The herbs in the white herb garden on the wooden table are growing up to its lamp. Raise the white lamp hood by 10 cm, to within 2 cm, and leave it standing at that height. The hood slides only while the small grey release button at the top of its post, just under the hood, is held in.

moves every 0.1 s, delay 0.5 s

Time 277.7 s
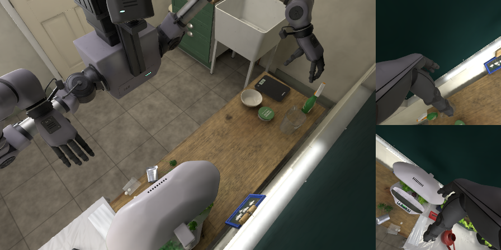C558 R416656327500600500571500430096t515488623i526605624m505606625r484606622l460602603e346664322 L608657410500600500429500570096t515512623i526395624m505394625r484394622l460398603e535605484

hold
Lt507496501i500497499m500499500
Lt537474501i501491496m500491499r500496499
Lt557443487i503475486m500478495r499486495l499495497
Lt549419466i504468477m500462483r497472485l498490493
Lt508414454i503471476m500465480r497470480l496484486
Lt485441465i502486486m500479484l496484484
Li500497497m500492492r499491492l498493493
Lt490492497i500502502m500500499l499497497
Lt493502506i499509508m500529517r501512510l500501501
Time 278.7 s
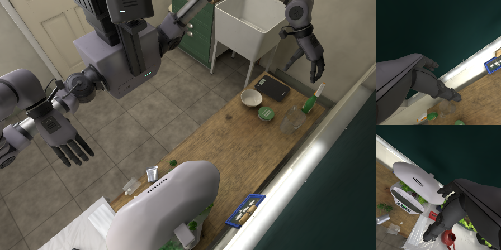C558 R416656327500600500571500430096t515488623i526605624m505606625r484606622l460602603e346664322 L608657410500600500429500570088t554487623i527384620m505383624r483388620l460397602e535605484

Lt490510513i498516514m500583513r506556522l506526514
Lt482516515i497524517m500605472r509596495l514568506
Lt475517511m500572442r507586453l516577470
Lt481511504i499513506r503544440l509549450
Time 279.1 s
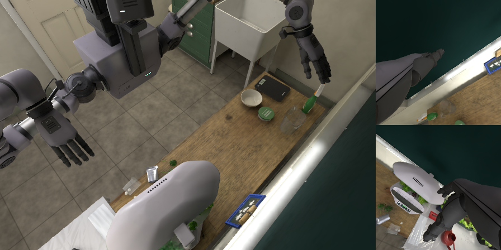C558 R416656327500600500571500430096t515488623i526605624m505606625r484606622l460602603e346664322 L608657410500600500429500570032t564401577i530358599m505349606r480358600l456381590e535605484

Lt491509501i500504502r500508463
Lt498509499i500504502m500500493
Lt498509496m500499495r500499496l500499496
B500500496
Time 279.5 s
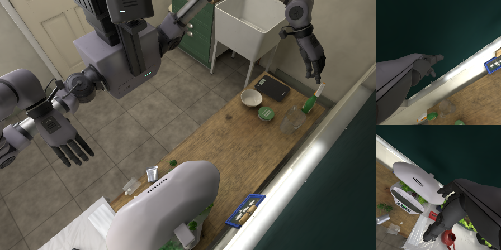C558 R416656327500600500571500430096t515488623i526605624m505606625r484606622l460602603e346664322 L608657410500600500429500570000t552410590i528376614m505436616r486419620l464415605e535605484

Lt499504499i500501500 B500500486
Lt499503499 B500499473
B500499459
B500498447
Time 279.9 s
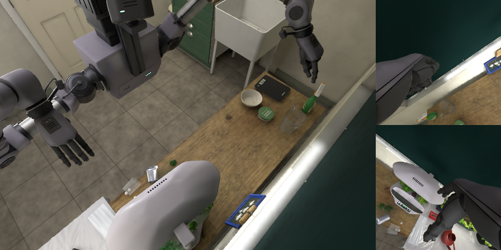C558 R416656327500600500571500430096t515488623i526605624m505606625r484606622l460602603e346664322 L608657410500600500429500570000t534412597i527388621m505460568r489463561l473464556e535605484

B500498438
B500498431
B500498427
B500498426
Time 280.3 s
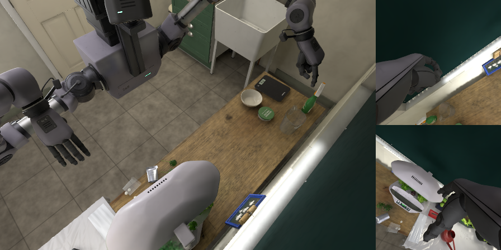C558 R411656328500600500568500427096t515488623i526605624m505606625r484606622l460602603e341664325 L607657403500600500432500573000t533421594i526390622m505459564r489462559l473464554e537605480

B499498427
B499498429
B500498436
B500499447
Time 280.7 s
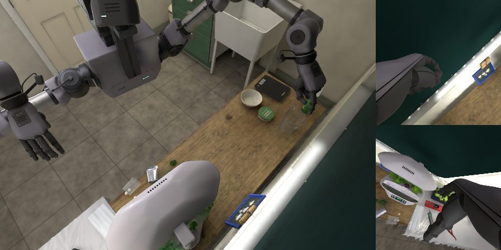C558 R391656332500600500554500416096t515488623i526605624m505606625r484606622l460602603e322664342 L597657370500600500446500584000t532422595i526390621m505459564r489462559l473464554e541605459

B500499456
B500499470
B500499483
hold
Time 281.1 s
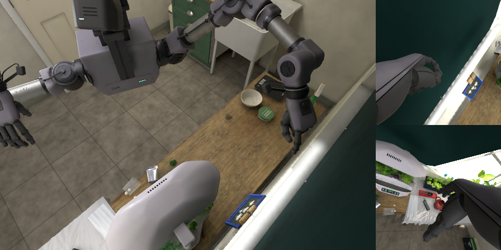C558 R367656342500600500534500406096t515488623i526605624m505606625r484606622l460602603e302664368 L577657335500600500466500594000t532422595i526390621m505459564r489462559l473464554e542605433

hold
hold
hold
hold
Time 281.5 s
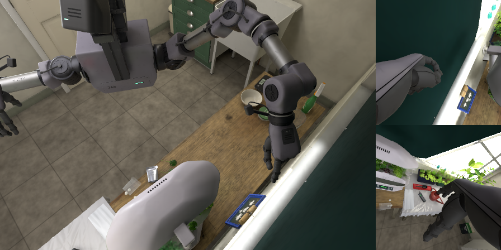C558 R355656351500600500521500402096t515488623i526605624m505606625r484606622l460602603e294664385 L562657315500600500479500598000t532422595i526390621m505459564r489462559l473464554e540605417

R507505496502501496500t500503501i500497501m500497500r500497500l500498501e496495512 L501513497495504503500
R515509492504501491500t500506501i499494501m500493500r501494500l501495502e491486529 L503526494490508506500
R521512490505502488500t500509501i499491501m500491500r501491500l501493503e493485527 L502532495486510508500
R523513489506503486500t500510500i499490500m500490500r501490500l501494503e499498503 L500529497484510508500
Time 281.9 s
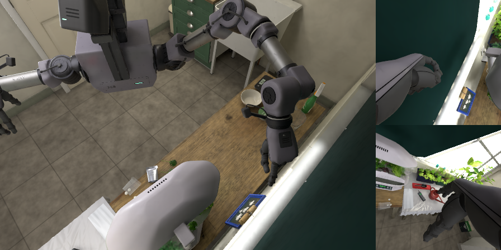C558 R354656352500600500520500402096t515488623i526605624m505606625r484606622l460602603e293664386 L560657314500600500480500598000t532422595i526390621m505459564r489462559l473464554e540605416

R526515488507505485500t500510500i499490500m500490500r501490500l501495503e510528466 L501528500482509508500
R530517486509507482500t500510500i499490500m500489500r501490500l501493503e515539456 L501526504481507508500
R533519485511508480500t500511500i499490500m500489500r501489500l502493502e512531473 L500525507482505508500
R533522486513510479500t500503500i500495500m500493500r501494500l502493501e508525487 L497526511484503507500
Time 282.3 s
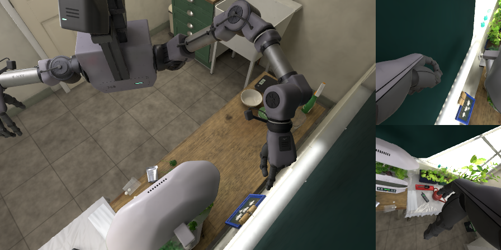C558 R358659350508600504519502402093t515493624i525600626m505601625r484601622l461598605e291662392 L561664312494599491487508599000t532422595i526390621m505459564r489462559l473464554e544609418

R532522485514513478500t500513500i500496500m500498500r500495500l502493500e507525491 L495526513486502505500
R530521485515514479500t500501500i500499500m500499500r500499500l500499500e509528491 L494526514488501504500
R528521484516515480500t500503500i500496500m500496500r500496500l500498500e511532491 L494528515490500503500
R527521483516517481500t500508499i500495499r500497500l501497500e514534491 L496529515492500502500
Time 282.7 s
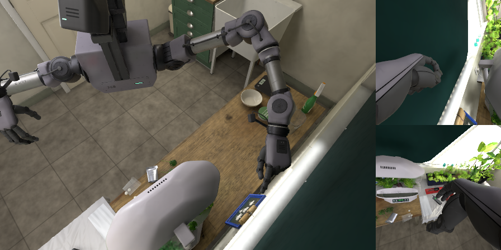C558 R371665345532593514512511401066t515506624i524587626m505588625r486588622l463590609e294669383 L560675311480592467497533594000t532422595i526390621m505459564r489462559l473464554e557623427

R525521484515517482500t500499500i500500499m500499500r500499500l500498500e515535492 L497529513493499501500
R520517487512514486500t500499500i500501500m500499500r500499500l500498500e513529495 L499523508495499500500
R517515489511512488500i500501500 L499520505496499501500
R516514489510511489500e513524499 L498518504496500500500e497543509
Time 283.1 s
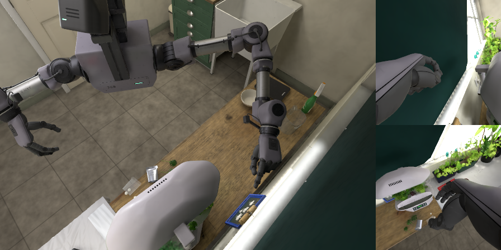C558 R385674339563574524501531405054t515513625i524582626m505583625r486582622l464584609e298681378 L557686316472582450496551586000t532422595i526390621m505459564r489462559l473464554e566642439

R517517489510511488500i500499500e513525502 L498521500495500500500
R519518487511513486500 L494522495494501500500
R521521487512514485500 L494526488493501501500
R523523486513515484500 L493529478493502501500
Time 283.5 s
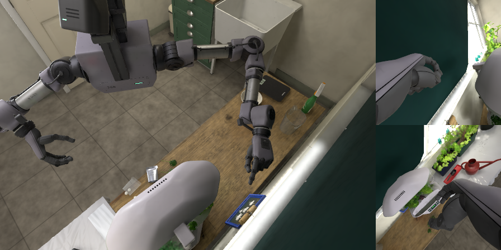C558 R396681333584551521490552415050t515514624i524580625m505580625r486580622l465581609e304696375 L556697321471577443494558581000t532422595i526390621m505459564r489462559l473464554e569664448

R525526485514516482500 L489535469494504502500
R525528484514517481500 L484540465496507502500
R524528484514518481500 L482542467499511502500
R525528483514518480500 L481545471500517503500
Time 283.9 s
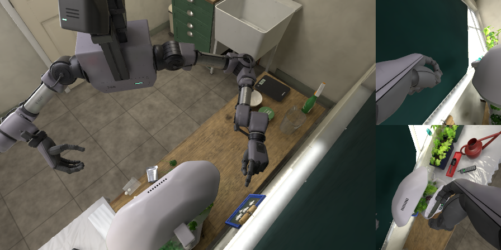C558 R405688327595530512488567427050t515514624i523579625m505579625r486579622l465580609e311708375 L555706320470571436493565576000t532422595i526390621m505459564r489462559l473464554e565689451

R526525483513517480500 L481543477498520504500
R526523483512517480500 L483533484493521506500
R525522483511516481500 L484522489488520508500
R527521483511515482500 L477510486485515509500
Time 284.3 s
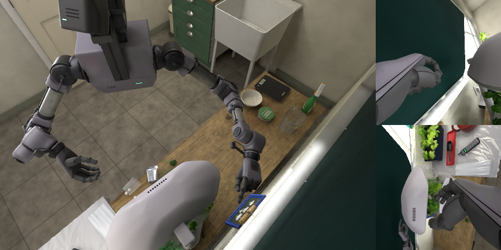C558 R416698320600503492493584445050t515514624i523579625m505579625r486579622l465580609e323725379 L549722306462565434497570571000t532422595i526390621m505459564r489462559l473464554e550720435

R527519484510514483500 L469502480485510508500
R523515488509511487500 L468500479490507504500
R521512491507509490500 L473499482495504502500
R516507494505506493500 L481500487499502500500
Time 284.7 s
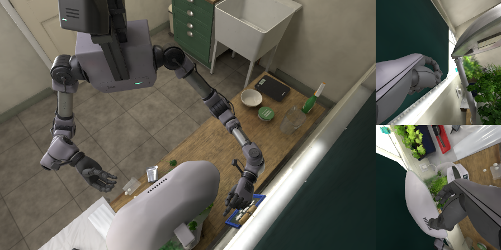C558 R426708311591478465508592463050t515514624i523579625m505579625r486579622l465580609e343742390 L540737297439557444511575565000t532422595i526390621m505459564r489462559l473464554e540725414

R512506497504504495500 L486501491500501500500
R506503498502502497500 L492500494
L498500498
R500500500
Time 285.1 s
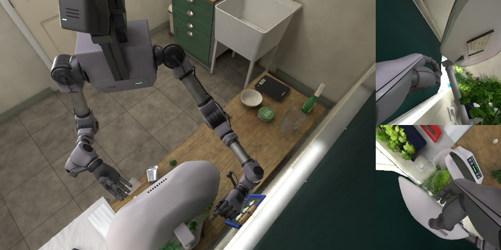C558 R437715305576465445524593473050t515514624i523579625m505579625r486579622l465580609e367750400 L527737289427540445512587548000t532422595i526390621m505459564r489462559l473464554e532722396

hold
hold
hold
R502501496r500498500l500498500 L497501498
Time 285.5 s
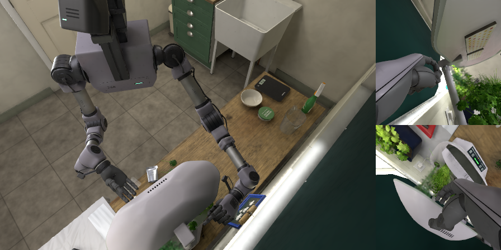C558 R441717303570462440529593476050t515514624i523579625m505579625r486579622l465580609e378751404 L522737286426539446512588547000t532422595i526390621m505459564r489462559l473464554e529721391

R505502492t500507500i500497500m500498500r500496500l501496500 L493501495
R507503489t500501500i500499500r500499500l500499500 L490501491
R507503488t500503500i500496500m500495500r500497500l501497500 L488502490
R507503488t500503500i500495500m500495500r500496500l501496500 L488502490
R507502489t500504500m500495500r500495500l501495500 L488502490
R506502491t500504500i500496500m500495500r500495500l501495500 L489501491
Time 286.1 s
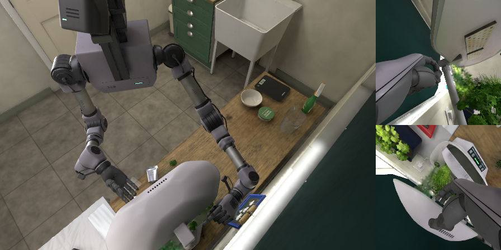C558 R442717302571463440529593476049t515515624i523579625m505579625r486578622l465579609e378751404 L521738285426539446512587547000t532422595i526390621m505459564r489462559l473464554e528721391

R504502494t500504500i500496500m500495500r500495500l501495500 L491501493
R502500497t500504500i500496500m500495500r500495500l501495500 L493502495
Rt500504500i500496500m500495500r500495500l501495500 L495501497
R500498500t500499500i500496500m500495500r500495500l501495500 L496500497
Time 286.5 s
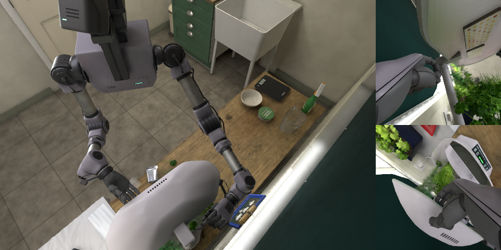C558 R445718297571462440529593476039t515519624i523574625m505574625r487574622l466574609e382750400 L516739281426539446512587547000t532422595i526390621m505459564r489462559l473464554e525720387

R500498500i500496500m500499500r500494500l501495500 L495500496
R501498501i500496500r500497500l501495500 L495500495
R502498502t501509498i500497499m500496498l501498500 L495500495
R502498502t502525493i499489496m500492497r500495498 L494500495
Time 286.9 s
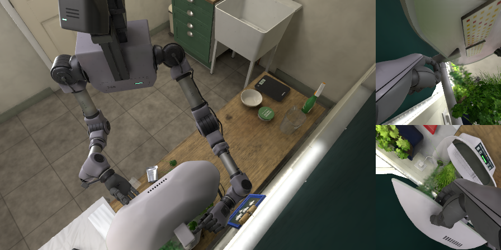C558 R446719295571462440529593476030t515523625i522569625m505568625r487568622l468568609e384750398 L512739278426539446512587547000t532422595i526390621m505459564r489462559l473464554e523719384

R502498502t504536486i499482494m500488496r501493498 L494500495
Rt503533486i498481493m500488495r501492497
Rt503525491i499483495m500488496l500499500
Rt502518494i499486495m500489496
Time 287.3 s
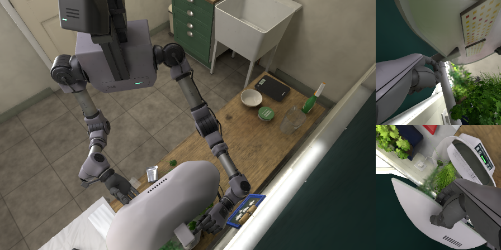C558 R446719295571463440528593476027t515524624i522566625m505567626r488565623l469561609e384750398 L511739277426539445512588547000t532422595i526390621m505459564r489462559l473464554e522718383

Rt502513497i499489497m500491497r500494498 Li500499500
R502496499t501508498i499492498m500493498r500496499
R502491500t501503500i500496499m500495499r500497499 Li500498499
R503484500t500501500i500497499m500496499r500498499
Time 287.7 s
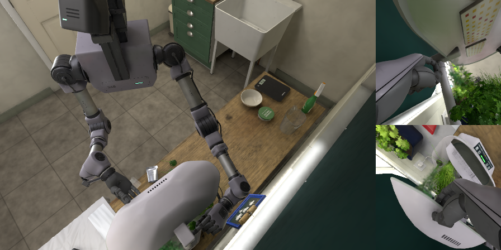C558 R447719296571463440528593476018t515532623i522565625m505565625r488564622l469562609e384750399 L510739277426538445511588546000t532422595i526391622m505459564r489462559l473464554e522718382

R504475500i500497499
R504468500
R503462499r500499500
R502459499
R502460499
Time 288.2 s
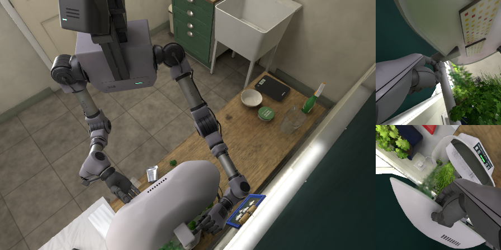C558 R447718296571463440528593476020t516530624i522565625m505565626r488564622l469561609e384750399 L510739277425537445510588546000t532422595i526391622m505459564r489462559l473464554e522718382

R502463498
R501471499
R501477499
R502486498 Li500498500
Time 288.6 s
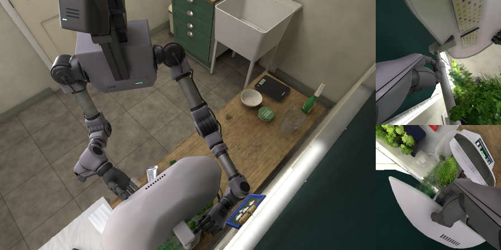C558 R447705297571463440528593476021t516529624i522565625m505565626r488564622l469561609e386748394 L510739277426538445510588546000t532422595i526390621m505459564r489462559l473464554e522718382

hold
hold
hold
R500497497 L500499499
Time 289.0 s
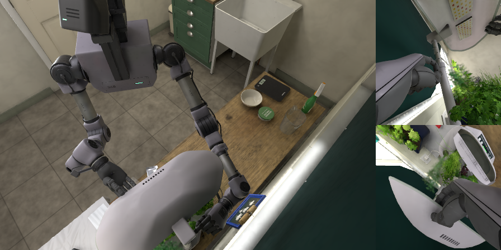C558 R447693297571463440528593476021t516529624i522565625m505565626r488564622l469561609e388745384 L510739277426538445510588546000t532422595i526391621m505459564r489462559l473464554e522718382

R498497496t499502500i500498500m500497499 L505499504
R498500496t500501500i500499500m500499500r500499500 L513499511502500498500i500497499
R498504496t501500500i500500499m500500499r500501500 L520498516501499498500i500499499
R499507497t502499500i500500499m500501500l500501500 L527498522501498498500i500501500
R499506499i500501500l500502500 L530496526501497499500
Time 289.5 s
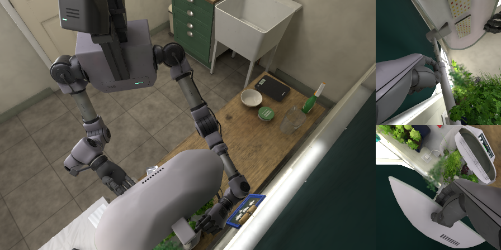C558 R447691297571463440528593476021t516529624i522565625m505565626r488564622l469561609e389744382 L510739277426538445510588546000t532422595i526390622m505459564r489462559l473464554e522718382

R495503505499500500500t501498500r500500499 L532495530500496500500
R489501513t500497500i500502500m500502500r500502500l499503500 L533495533500494500500
R480503524t500493500i501506500m500508499r499508500l498508500 L531495534500493500500
R473506533t499490500i501509500m500511499r499511500l498510500 L528494533500492500500
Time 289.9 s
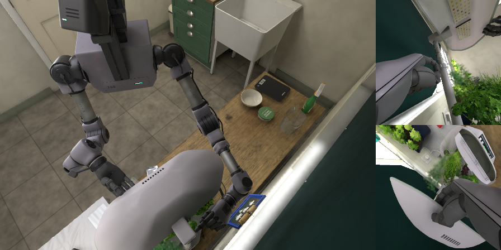C558 R447692296571463440528593476023t514529624i522567625m505567626r488565622l469561609e387744383 L515739281426540445512587547000t532422595i527388621m505459564r489462559l473464554e525721388

R469509538t500488500i501511500m500511499r499512500l497514500 L525494530500491500500
R469510537t500488500i501511500m500510500r499511500l497515500 L520495526500492500500
R475509530t500488500i501511500m500509500r499511500l497514500 L515496518500494501500
R482507522t500488500i501511500m500510500r499511500 L510497512500495501500
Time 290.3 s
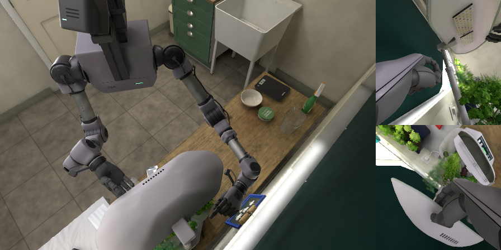C558 R444694299571462440528593476027t516526624i522568625m505568626r487567622l469563609e384746385 L529737294431541441510587549000t532422595i526390621m505459564r489462559l473464554e534726404

R491504512t500488500i501511500m500510500r499511500l499506498 L505498505
R497501504t500489500i501511500m500511500r499510500l498509497
Rt500489500i501510500m500511500r499510500 L500500499499500500500
Rt500490499i501510499m500511500r499509500l497512495
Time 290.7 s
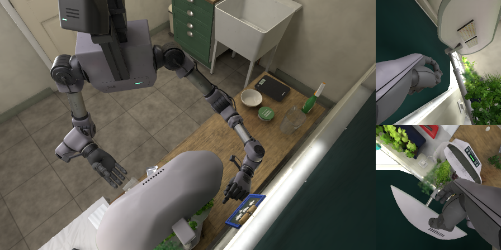C558 R432697314571463440528593476053t515513624i524581625m505582625r486581622l465580610e362749395 L540735307439542433504586550000t532422595i526390621m505459564r489462559l473464554e543726423

Rt500493499m500508500r499508500l498509496
hold
hold
hold
